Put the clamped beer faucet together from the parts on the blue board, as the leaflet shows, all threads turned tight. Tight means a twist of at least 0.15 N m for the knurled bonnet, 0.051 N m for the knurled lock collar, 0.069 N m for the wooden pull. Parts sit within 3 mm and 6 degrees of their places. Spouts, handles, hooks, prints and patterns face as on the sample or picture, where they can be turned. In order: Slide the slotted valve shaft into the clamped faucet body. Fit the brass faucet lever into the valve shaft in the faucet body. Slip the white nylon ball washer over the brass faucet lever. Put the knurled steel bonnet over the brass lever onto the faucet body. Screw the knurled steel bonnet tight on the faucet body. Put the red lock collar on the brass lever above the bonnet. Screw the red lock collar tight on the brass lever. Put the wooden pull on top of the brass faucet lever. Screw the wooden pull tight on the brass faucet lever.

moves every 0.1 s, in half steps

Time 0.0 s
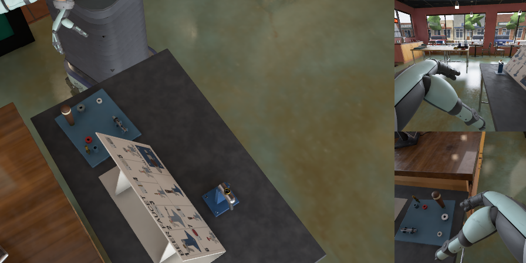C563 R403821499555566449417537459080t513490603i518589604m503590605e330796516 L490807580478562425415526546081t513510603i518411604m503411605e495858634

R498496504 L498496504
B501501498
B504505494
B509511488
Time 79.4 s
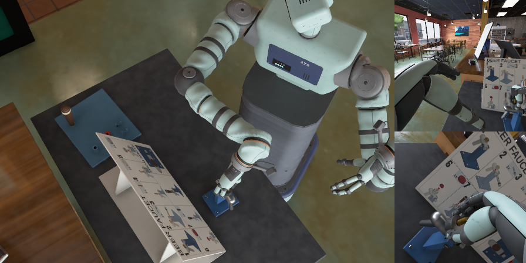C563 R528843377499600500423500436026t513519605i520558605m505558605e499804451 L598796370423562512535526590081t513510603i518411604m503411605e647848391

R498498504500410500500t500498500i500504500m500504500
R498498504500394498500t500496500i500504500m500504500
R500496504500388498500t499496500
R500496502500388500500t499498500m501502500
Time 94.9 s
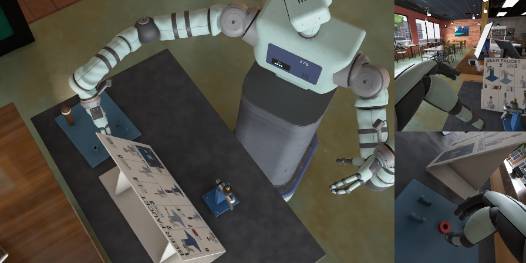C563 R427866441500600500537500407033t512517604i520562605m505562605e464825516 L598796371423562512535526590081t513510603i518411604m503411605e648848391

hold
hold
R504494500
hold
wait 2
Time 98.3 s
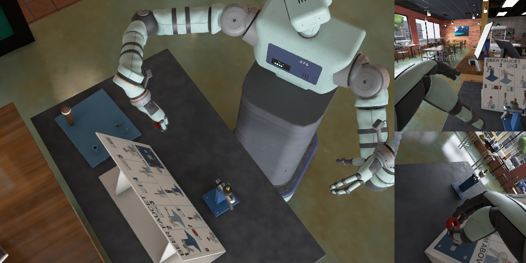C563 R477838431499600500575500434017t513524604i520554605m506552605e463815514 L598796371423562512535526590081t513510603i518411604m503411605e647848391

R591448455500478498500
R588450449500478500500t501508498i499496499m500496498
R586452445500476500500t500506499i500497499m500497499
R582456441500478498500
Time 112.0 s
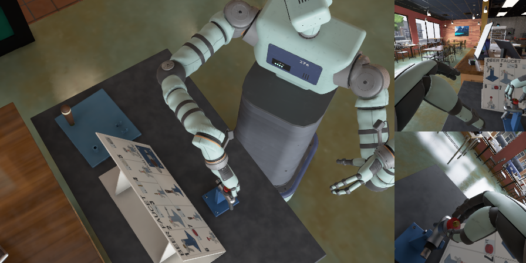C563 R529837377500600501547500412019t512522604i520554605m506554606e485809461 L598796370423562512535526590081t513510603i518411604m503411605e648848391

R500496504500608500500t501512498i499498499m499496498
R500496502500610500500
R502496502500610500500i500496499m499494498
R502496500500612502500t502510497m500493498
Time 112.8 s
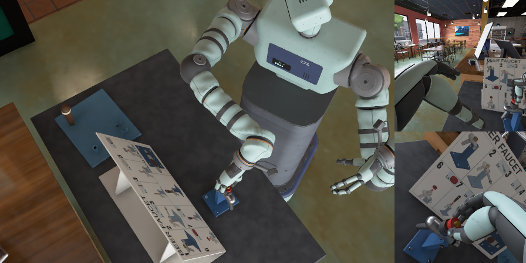C563 R529837377501600500411501453017t512524605i520554605m505554605e506787450 L598796370423562512535526590081t513510603i518411604m503411605e647848391

R500496504500510502500t500499500i500502500m500502500
R500496504500466502500t501499500i500503500m500502500
R498498504500428500500t501498500i500503500m500503500
R498498504500402498500t501496500i500504501m500505500
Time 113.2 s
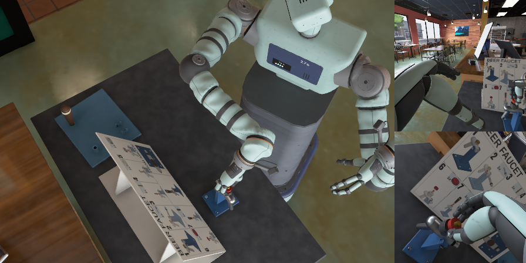C563 R529837377500600500422500437021t512522605i520556605m505556606e501789452 L598796370423562512535526590081t513510603i518411604m503411605e647848391

R498496504500392498500i500502500
R498496504500390500500i500502500
R500498502500390500500
R500498502500390498500
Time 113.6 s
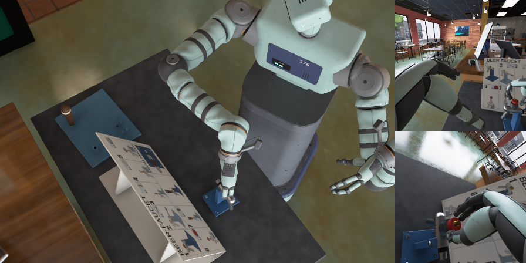C563 R529837377499600501493501400028t512519605i520559605m505561606e487802460 L598796371423562512535526590081t513510603i518411604m503411605e647848391

R500498502500390498500
R498498502498394498500t501504500i500498501m500497500
R500496502498414498500t501506500i500496501m500494500
R500496502500440498500t501506500
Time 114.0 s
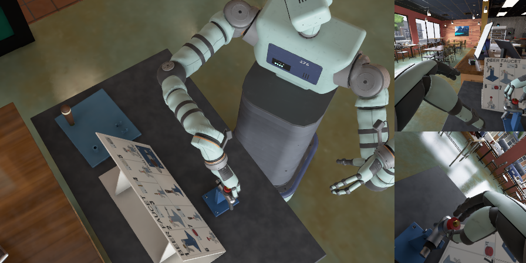C563 R529837377500600500563500423024t513521605i520558606m505558606e487811460 L598796370423562512535526590081t513510603i518411604m503411605e647848391

R502498504500468500500t500503500i500494500m500494500
R502498504t500504499i500498499m500499499
Rt500508498i499497499m500499499
Rt501511497i499496498m500497498
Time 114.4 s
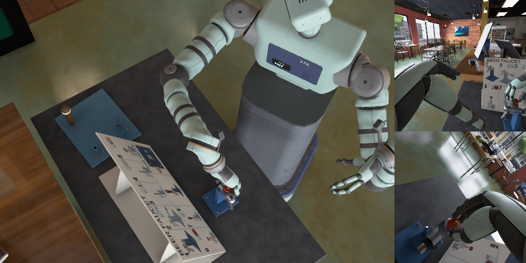C563 R529837377500600500574500432019t513523605i520554605m505555605e489812459 L598796371423562512535526590081t513510603i518411604m503411605e647848391

R500496502500504500500
R500496500500522500500t500511497i500495498m500495498
R500496502500544500500
R500496502500574500500i499495499
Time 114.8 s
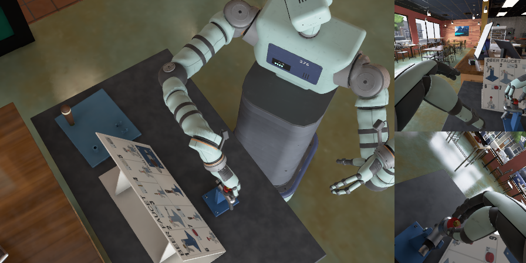C563 R529837377500600500561500421017t513524604i520553605m505554605e487811460 L598796371423562512535526590081t513510603i518411604m503411605e647848391

R500496502500598500500i499496499m500496499
R500496502500608500500
R500498502500610500500
R502498502498610500500
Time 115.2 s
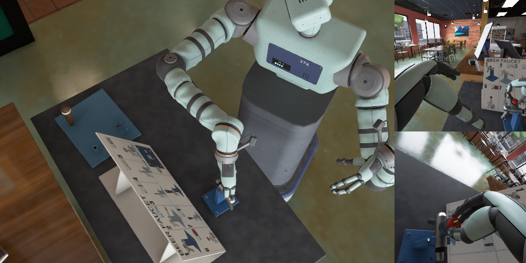C563 R529837377500600501488501401017t512524604i520553605m505554605e487800460 L598796371423562512535526590081t513510603i518411604m503411605e647848391

R500496502498612500500
R500496502500612500500
R500496502500606500500t502508498i499497499m500497499
R500496502500586500500t501503500i500499500m500499500
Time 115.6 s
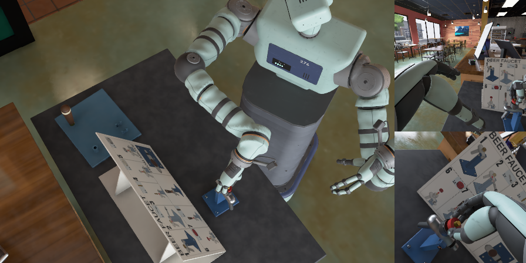C563 R529837377500600500419500441017t512524604i520553605m505554605e502788452 L598796370423562512535526590081t513510603i518411604m503411605e647848391

R500496504500556500500t500499500i500501500m500501500
R500496504500510500500t500499500i500502500m500501500
R500498504500466500500t500498500i500502500m500502500
R498498504502428498500t500498500i500503500m500502500
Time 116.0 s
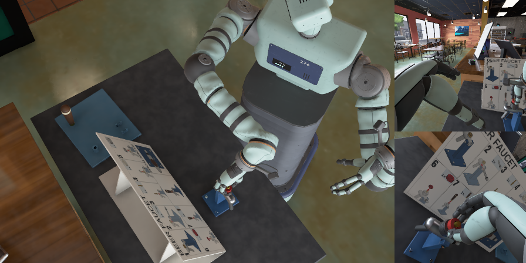C563 R529837377500600500413500451021t512522605i520555605m505556605e506786450 L598796370423562512535526590081t513510603i518411604m503411605e647848391

R498498504502402498500t500496500i500504500m500504500
R498498504500392500500
R500498504498390500500t501498500
R500498504500388498500i500502500
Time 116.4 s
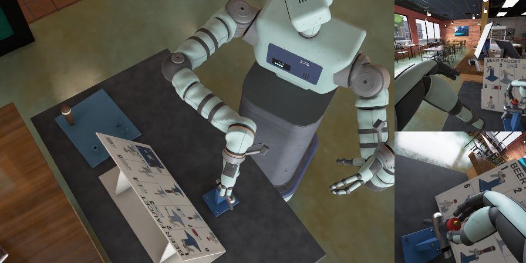C563 R529837377500600501472500404028t512519605i520559605m505560605e489798459 L598796371423562512535526590081t513510603i518411604m503411605e647848391

R498496502500388498500
R498496502500390498500
R500498502500394498500t500504500i500498500m500497500
R500498502498414498500t500506500i500496500m500495500
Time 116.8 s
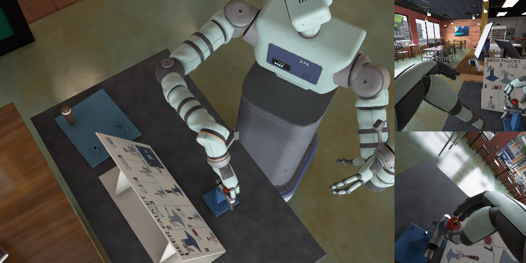C563 R529837377499600501552501414028t512519605i520560605m505559605e486809461 L598796371423562512535526590081t513510603i518411604m503411605e647848391

R500498502498444498500m500495500
R500498502500490498500t500505500i500496500m500495500
R500496504500534500500t500499500i500496501
R500496504500574502500t500502499i500500501m500499499
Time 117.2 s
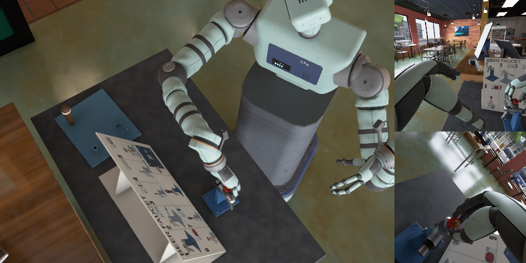C563 R529837377500600500561500421019t512523605i520555605m505554606e486810460 L598796370423562512535526590081t513510603i518411604m503411605e647848391

R502498502500598500500t501506499i499500500m500498499
R502498504500608500500t501511497i499498498m500496498e506456496
R502496504500610500500t502513497i499496498m500495498
R502496502498610500500t502511497
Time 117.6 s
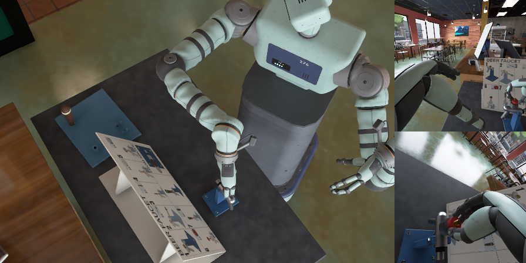C563 R529837378500600501488501401017t512525604i520555605m505554605e487800460 L598796371423562512535526590081t513510603i518411604m503411605e648848391

R502496500498610500500m500494498
R502496500500612500500
R500496502500608502500t501508498m500496499
R500494502500586502500t500503500i500499500m500499500
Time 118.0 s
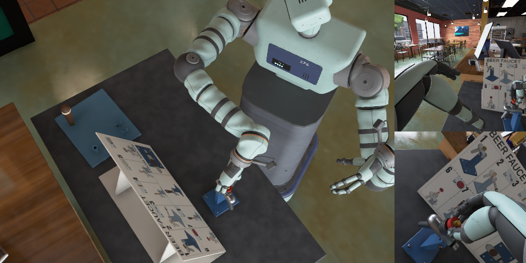C563 R529837378501600500419501442017t512524604i520555605m505554605e502788452 L598796371423562512535526590081t513510603i518411604m503411605e647848391

R500494502500556502500t500499500i500501500m500501500
R500496502500510502500i500502500m500502500
R500496504500466500500t501499500i500503500
R498498504502428498500t501498500i500503500m500503500
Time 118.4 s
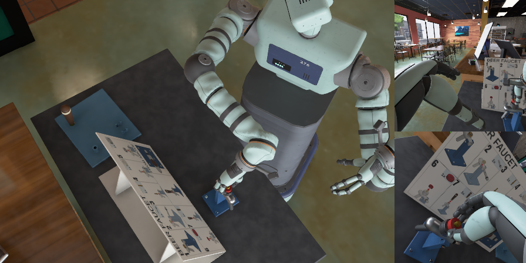C563 R529837377500600500413500451021t512523605i520556605m505556605e505786450 L598796370423562512535526590081t513510603i518411604m503411605e647848391

R498498504502402500500t501497500i500503500m500504500
R500498504500392500500i500501500
R500496502500390498500t500497500i500501500
R500496502500390498500t500498500m500501500
